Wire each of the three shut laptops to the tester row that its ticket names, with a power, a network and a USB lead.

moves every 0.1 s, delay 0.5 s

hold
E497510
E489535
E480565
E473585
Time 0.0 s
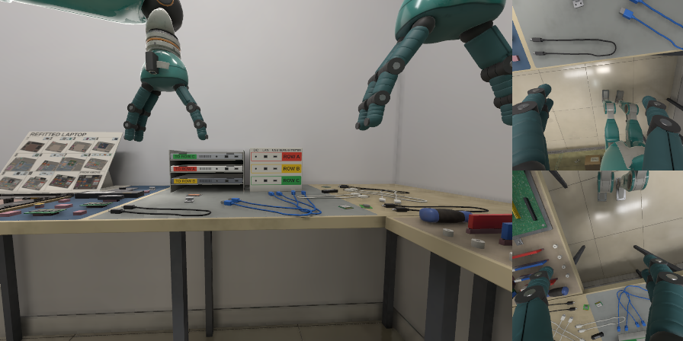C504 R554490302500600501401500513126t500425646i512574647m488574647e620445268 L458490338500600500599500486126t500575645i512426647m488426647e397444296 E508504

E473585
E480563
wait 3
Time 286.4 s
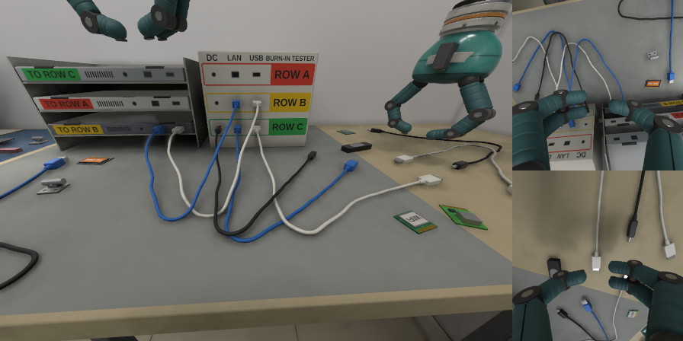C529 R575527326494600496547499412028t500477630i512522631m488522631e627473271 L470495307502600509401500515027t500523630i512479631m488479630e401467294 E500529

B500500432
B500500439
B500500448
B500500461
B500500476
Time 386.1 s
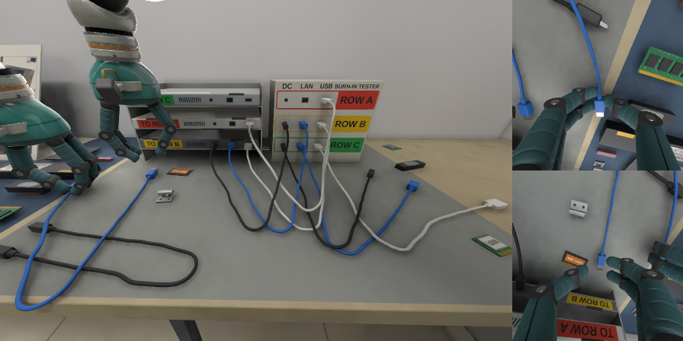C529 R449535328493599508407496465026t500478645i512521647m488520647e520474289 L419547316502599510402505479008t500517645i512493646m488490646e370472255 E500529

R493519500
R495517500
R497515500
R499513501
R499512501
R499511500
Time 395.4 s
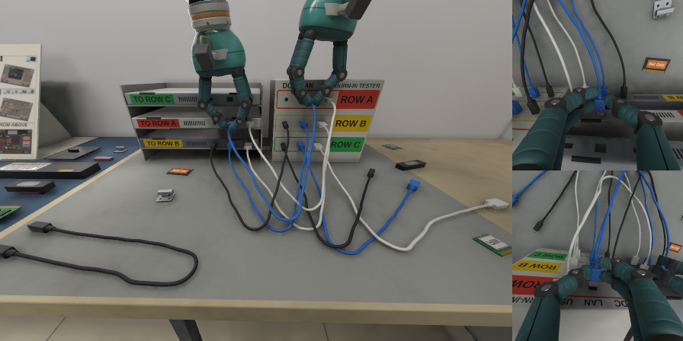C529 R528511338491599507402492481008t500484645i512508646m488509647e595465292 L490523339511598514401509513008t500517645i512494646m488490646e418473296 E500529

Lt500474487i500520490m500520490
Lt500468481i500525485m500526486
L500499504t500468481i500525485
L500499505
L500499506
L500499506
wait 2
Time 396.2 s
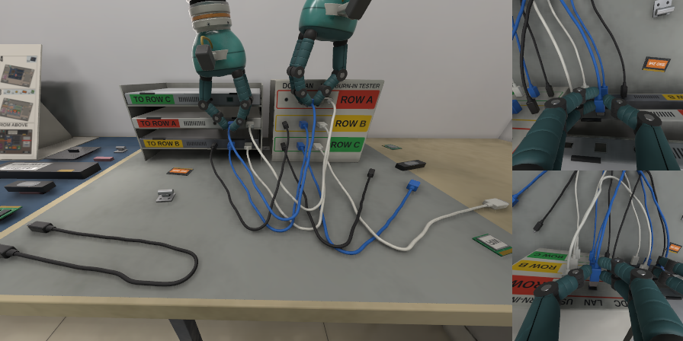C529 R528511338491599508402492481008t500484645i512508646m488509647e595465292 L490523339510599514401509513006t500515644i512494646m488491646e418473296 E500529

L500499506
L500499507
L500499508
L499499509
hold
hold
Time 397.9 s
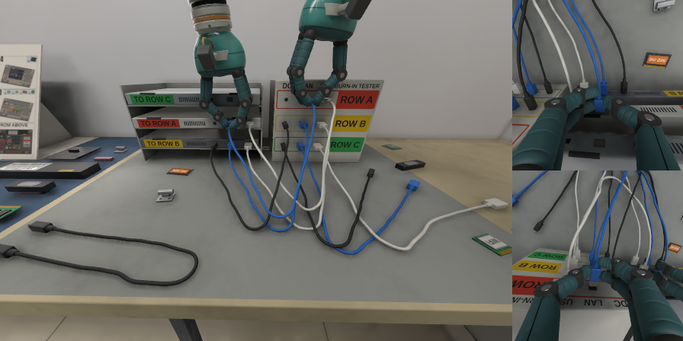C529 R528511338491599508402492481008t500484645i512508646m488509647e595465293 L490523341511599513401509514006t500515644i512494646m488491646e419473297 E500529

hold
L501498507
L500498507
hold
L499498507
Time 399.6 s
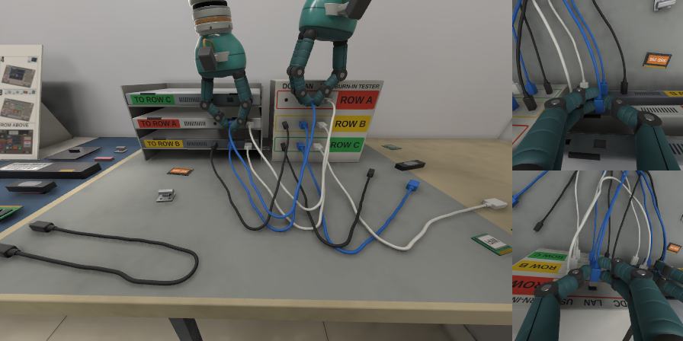C529 R528511338491599508402492481008t500484645i512508646m488509647e595465293 L490524342510599513401509513005t500515644i512494646m488491646e420474297 E500529

R501500506t500510496 Li500494501m500495501
R501500506t500511496i500493497m500489496 Lt500501500
Rt500512495i500492496m500488495 Li500501500
Rt500513495
hold
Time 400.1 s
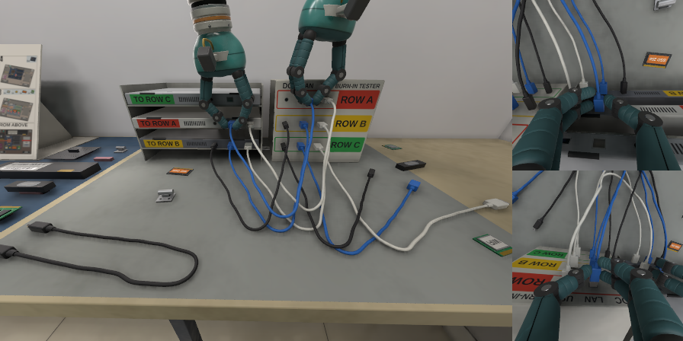C529 R528511339491599507402492481008t500484645i512508646m488509647e594465293 L490524341511598514401509513015t500518645i512486646m488485646e419474296 E500529

hold
R500500503t500521490i500486493m500481491
Rt500531482i500477488m500473485
R500500505t500533480i500476486m500472484 Lm500501500
R500500506 Lm500501500
R500500507i500477487m500472484 Lm500499500
R500499509 L500500501m500499500
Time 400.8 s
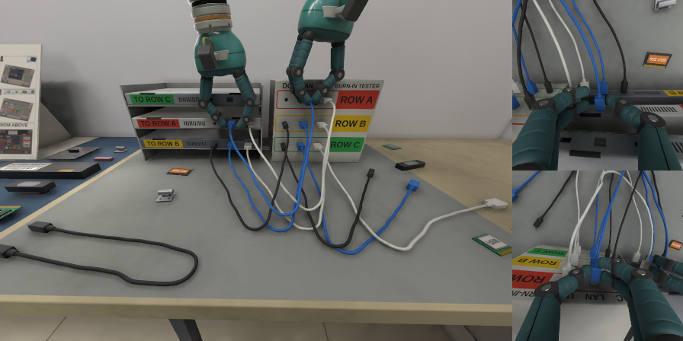C529 R528511341491599507402492481007t500484645i512508646m488509647e593465293 L490523341510598514401509513023t500521645i512480646m488481647e419473297 E500529

R500499510
R500499511
hold
R500500510
hold
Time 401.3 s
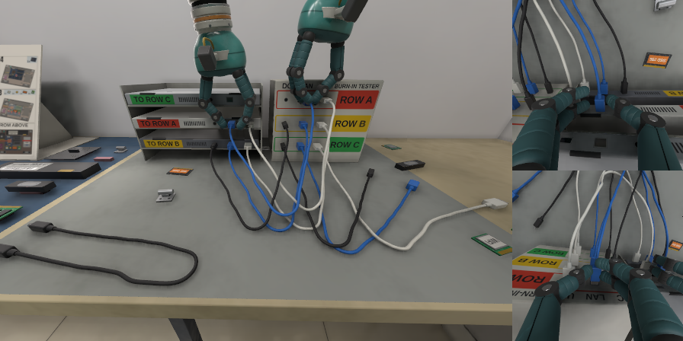C529 R528511341490599506402492481005t500485645i512505644m488509647e593465294 L490523341510598514401509513023t500521645i512480646m488481647e419473297 E500529

hold
R500500511
R500500512
R500500512
hold
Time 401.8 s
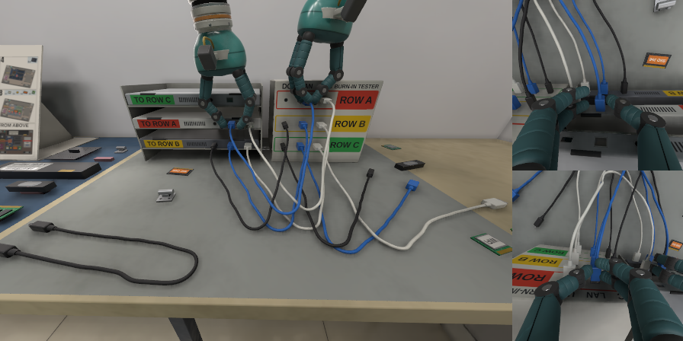C529 R528511342490599505402492481005t500485645i512504644m488509647e592465294 L490523341510598514401509513023t500521645i512480646m488480647e419473297 E500529

hold
hold
R500499511
R501498512
R501499512
R501500511
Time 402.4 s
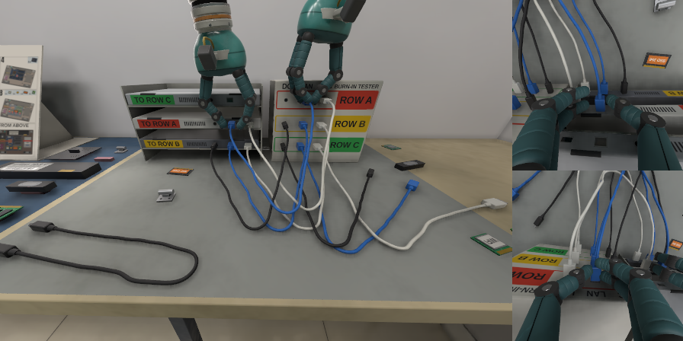C529 R528511342490599505402492481005t500485645i512504644m488509647e592465294 L490523341510598514401509513023t500521645i512480646m488480647e419473297 E500529

R501501511
R500502511
R500503511
R500503511
R500502511
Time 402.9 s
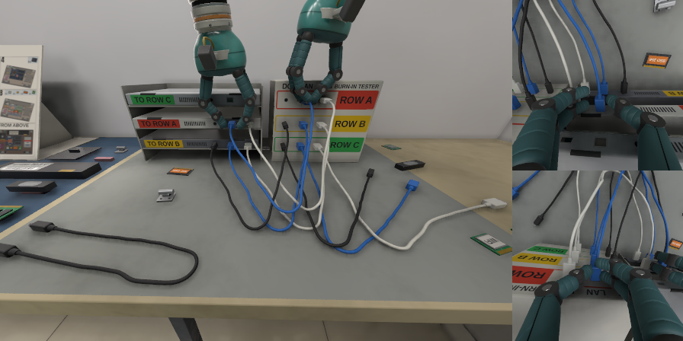C529 R528511343490599505402491481005t500485645i512505644m488509647e592465294 L490523341510598514401509513023t500521645i512480646m488480647e419473297 E500529

R500501511
hold
R501500511
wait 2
R500501507t500529483i500482491m500475486
R500501503t500517492i500494497m500489493
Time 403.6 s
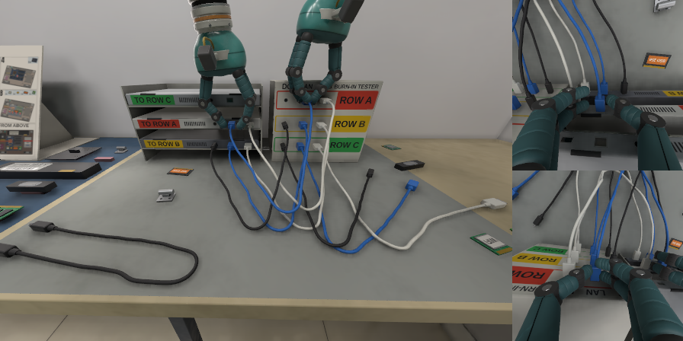C529 R528511343490599505402491481005t500485645i512505644m488509647e591465295 L490523341510598514401509513023t500521645i512480646m488480647e419474297 E500529

Rt500501499i500509502m500504499
Rt500495501i500514503m500510500
Rt500494501i500516504m500510500
R499500501t500494501i500514503m500509500 L500500500
R500494499t500497500i500506501m500504500 L500494499
R501487497t500499500i500501500m500501500 L499488497
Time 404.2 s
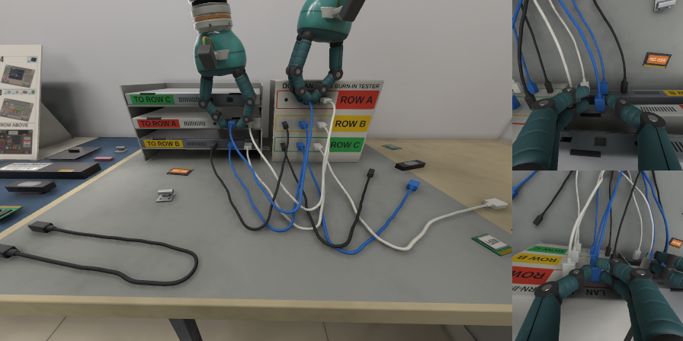C529 R528511342490599506402492481006t500485645i512505644m488510647e592465294 L490523341510598514401509513023t500521645i512480646m488480647e419473297 E500529

R501483493t500501500i500498499m500499500 L499483494
R501481488 L499480490
R501477476 L499471482
R503474464i500499500e516485491 L497465473
R509478454500501498500e522485487 L488466466499500501500
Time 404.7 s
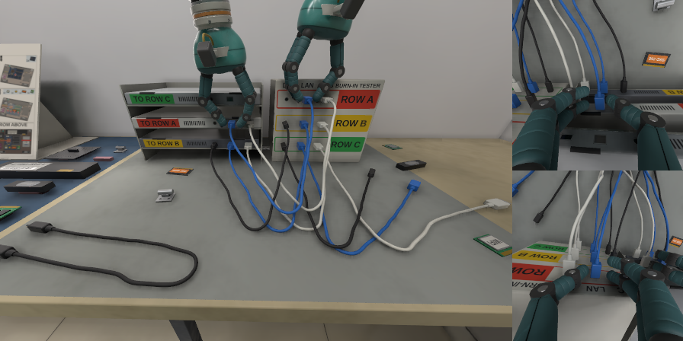C529 R528509343490599507402492481025t500479646i512522647m488520647e592465294 L490522341510598514401509513023t500521645i512480646m488480647e419473296 E500529

R516486448500502496500e525486484 L478473462498500503500
R519491446501502496500 L470478460498501504500
R519493449501502496500 L467481460498501503500
R516495458 L465483459498501503500
R512496469499501498500 L466484460497500504500e470484479
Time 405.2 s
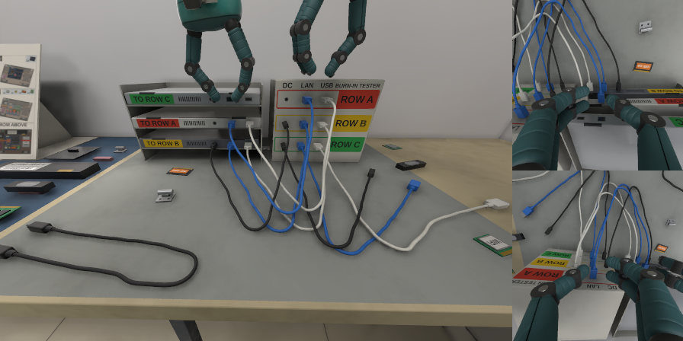C529 R529498330491599508402492481023t500480646i512520646m488519647e597459291 L489507331510598514401508513023t500521645i512481646m488480647e416467295 E500529

R507498483499501498500 L472486467497500504500
L480490477
L489495489
L496499496499500501500
hold
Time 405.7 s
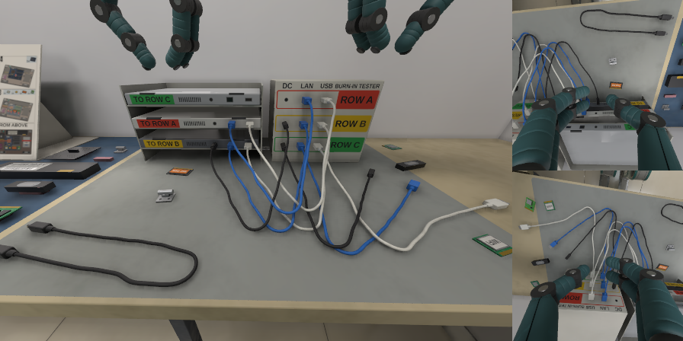C529 R539493304498599510401499484023t500480646i512520647m488519647e611453281 L470495308504599512401502514023t500521645i512481646m488480647e397457285 E500529

hold
L500500501 E502500
E519503
E548509
E580515
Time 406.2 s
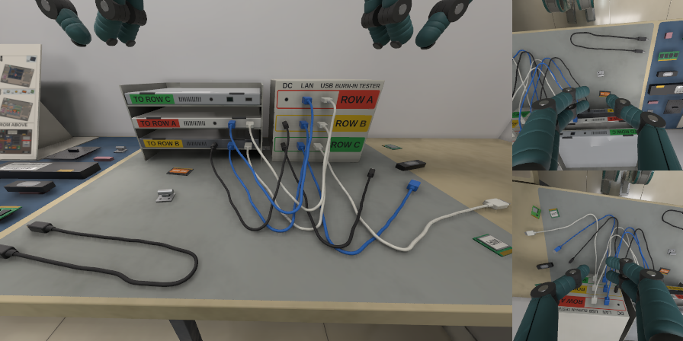C529 R539493302499600510401500485023t500480646i512520647m488519647e611453280 L464493301501599510401500514023t500521645i512481646m488480647e393455281 E500529

E600519
E600518
E580515
hold
hold
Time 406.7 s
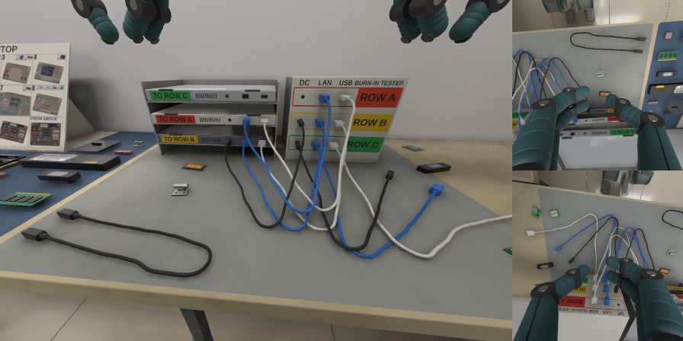C530 R547493298500600510400500496023t500480646i512520647m488519647e616452268 L473492305502599510403500525023t500521645i512481646m488480647e400454293 E506530

hold
hold
hold
hold
hold
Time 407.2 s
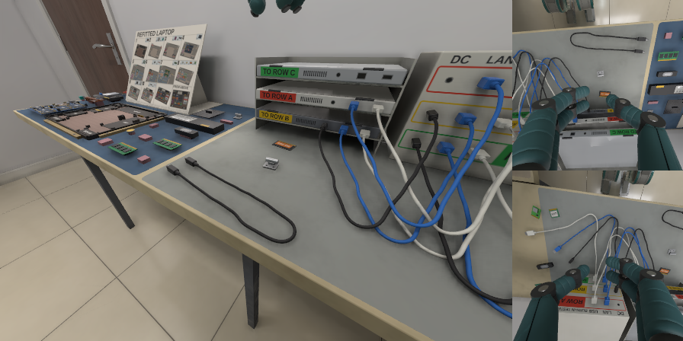C534 R572491273504600509407500538023t500480646i512520647m488519647e623450217 L508490311506599508422500563023t500521645i512481646m488480647e436453330 E531534

E494499
E474495
E443489
E413484
E398481
E404482
E429487
hold
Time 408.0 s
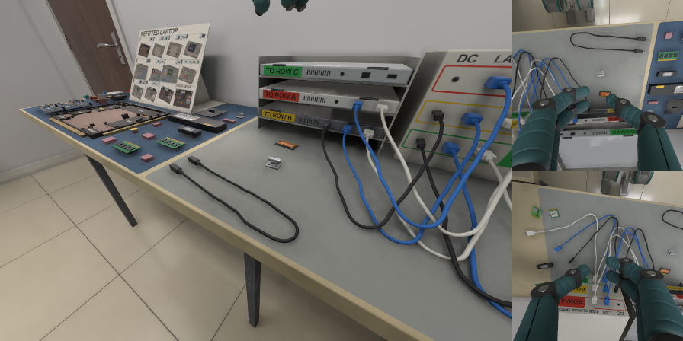C534 R572491274504600509407500536023t500480646i512520647m488519647e623450219 L506490311506599508421500562023t500521645i512481646m488480647e434453329 E530534

hold
hold
hold
hold
hold
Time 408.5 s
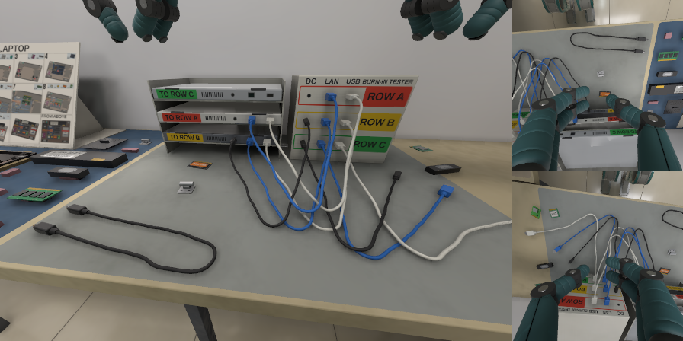C529 R544493300499600510400500491023t500480646i512520647m488519647e614452274 L469492304502599510402500520023t500521645i512481646m488480647e396455288 E503529

hold
Lt500503501i500497501m500497501
Lt500517505i500483504m500483504
Lt500535505i500463504m500464504
Lt500543501i500454500m500457500
Lt500538496i500461496m500460496
Lt500525495i500476495
hold
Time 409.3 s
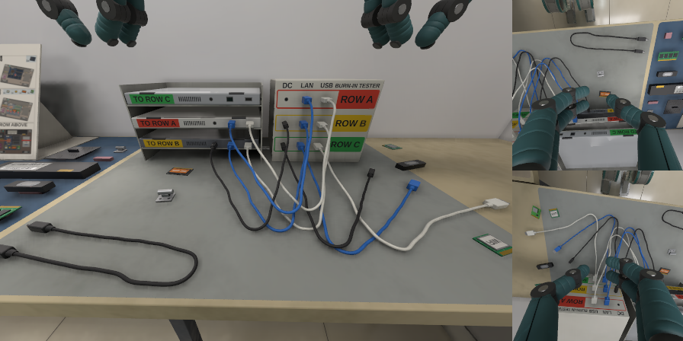C529 R539493302499600510401500485023t500480646i512520647m488519647e611453281 L464493302501599510401500514026t500522646i512479647m488479647e393455281 E500529

hold
Lt500501499
Rt500496501i500503501m500503501
Rt500482504i500517504m500517504
Rt500466505i500535504m500536504
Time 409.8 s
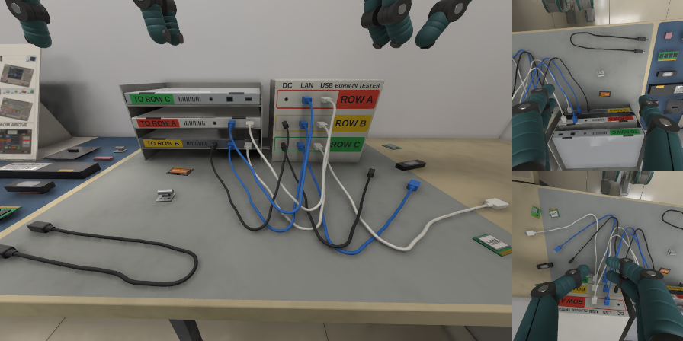C529 R539493302499600510401500485023t500480646i512520647m488519647e611453281 L464493302501599510401500514126t500573647i512428647m488428647e393455281 E500529

Rt500453500i500543501m500543501
Rt500464497i500539496m500540496
Rt500476494i500525495
hold
Rt500495498
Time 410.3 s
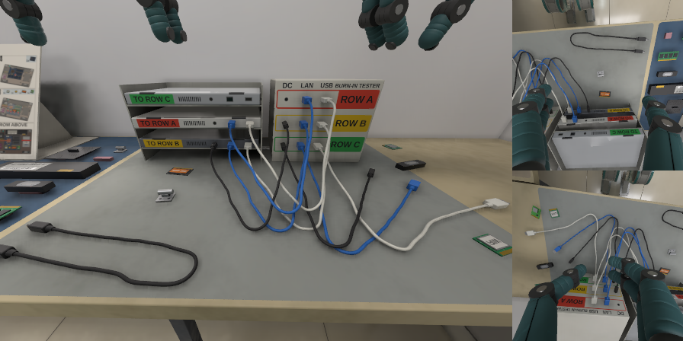C529 R539493302499600510401500485041t500470648i512528649m488528649e611453281 L464493302501599510401500514126t500575645i512426647m488426647e393455281 E500529

hold
R499500501t500502500i500498500m500498500 Lt500497500i500503500m500502500
R494502510t500513500i500489500m500490500 L506502510t500488500i500511500m500511500
R487504521i500488500m500488500 L513505522t500487500i500512500m500512500
R483506528t500511500i500489500m500489500 L517507529t500489500i500511500m500510500
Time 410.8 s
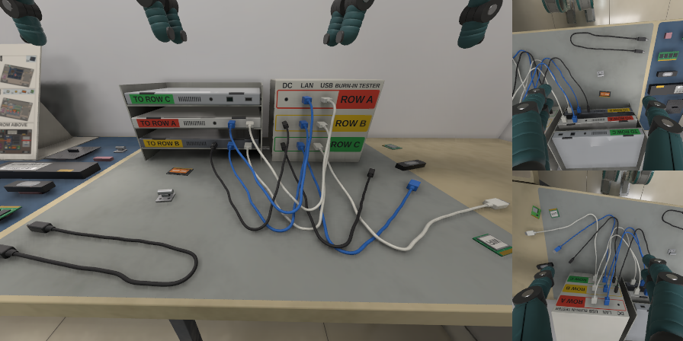C529 R539493302499600510401500485126t500426646i512573647m488573647e611453281 L464493302501599510401500514126t500575645i512426647m488426647e393455281 E500529

R483506529t500507499i500489499m500490499 L517506529t500492500i500511500m500510500
R488504519t500505500i500489500m500490500 L511503519i500511500m500510500
Rt500505500i500489500m500489500 L504501507t500495500i500511500m500510500
Rt500506500i500490500m500489500 Lt500495500i500511500m500510500
Rt500507500i500495500m500496500 Lt500493499i500511495m500510498
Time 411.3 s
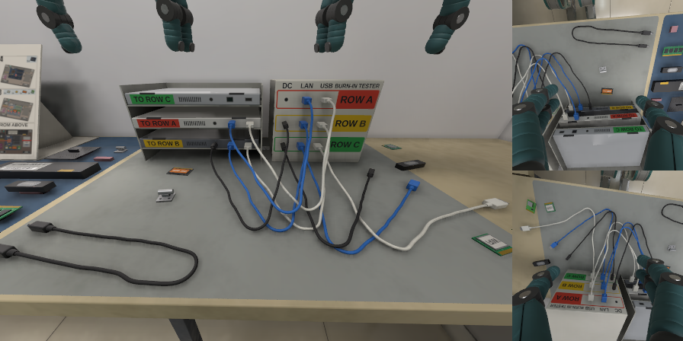C529 R536494308499600510401500485109t500437646i512563647m488563647e608454283 L468494308501600510401500514109t500564646i512437647m488437647e396456284 E500529

Rt500508500i500496500m500496500 Lt500492500i500511492m500510495
Rt500504500m500499500 Lt500492500i500513485m500511489 B500500503
Rt500508500i500489499m500489499 Lt500492497i500512487m500513485 B499501515
R500500500t500502500i500499500m500498500 Lt500491494i500511492m500511489 B497502533
R499500500t500503500 Lt500491491i500510497m500511494 B496504549
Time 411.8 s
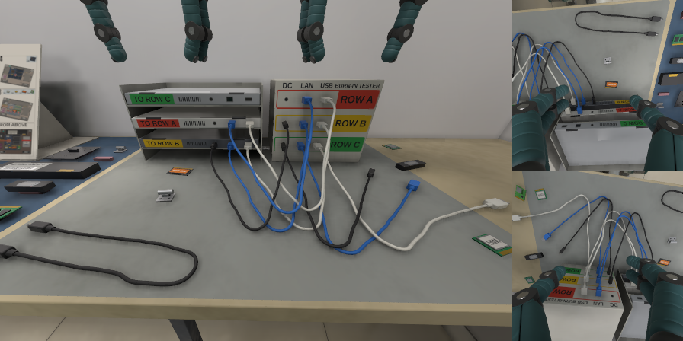C529 R532495315499600510401500485085t500446646i512548647m488548647e602455288 L472495314501600510401500514086t500555646i512453647m488451647e402458288 E500529

Rt500511499i500493500m500492500 Lt500489487m500510498 B495504558
Rt500499500i500502500m500502500 Lt500489489i500505500m500506499 B495504560
Rt500499500m500502500 Lt500491493i500505500m500506499 B496504553
Lt500494498i500504500m500505500 B497503539
Lt500495500m500504500 B498501520
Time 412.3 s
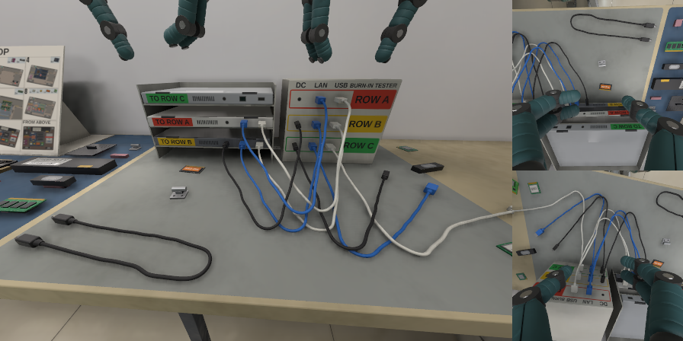C529 R532496315499600510401500485072t500454646i512543647m488543647e602455287 L472495314501599510401500514051t500540640i512473631m488470632e402458288 E500529

Lt500495500
hold
Lt500492497i500505498m500505498
Lt500496500i500501500m500501500
Lt500494498i500505498m500505498
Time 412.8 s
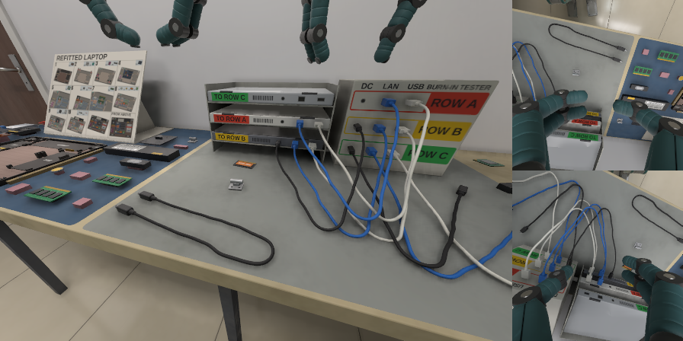C529 R532496315499600510401500485072t500455646i512544647m488544647e603455287 L472495314501599510401500514031t500528630i512480631m488479631e403458289 E500529

Lt500500501i500498501m500498501
hold
Lm500497501
hold
R499500500 L499500500
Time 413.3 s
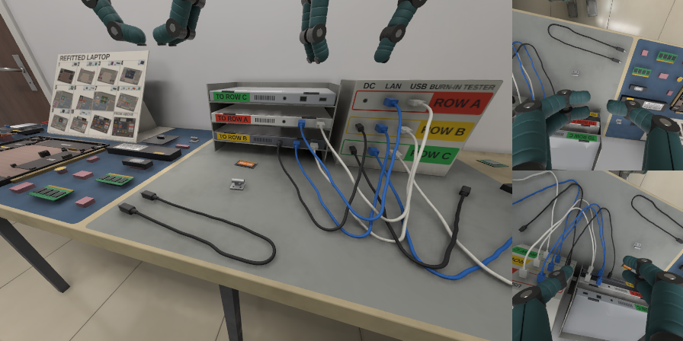C529 R532496315499600510401500485072t500455646i512544647m488544647e602455287 L472495314501599510401500514020t500520629i512483630m488483630e402458288 E500529

R486507499500493500500 L486506495500492500500
R466517498500483500500 L466515488499482500500
R453523497499477500500 L453521485499476500500
R449524498499475500500 L450522484499474499500
R451524498500476500500 L451521483500474499500
R452523497500476500500 L452521483499475500500
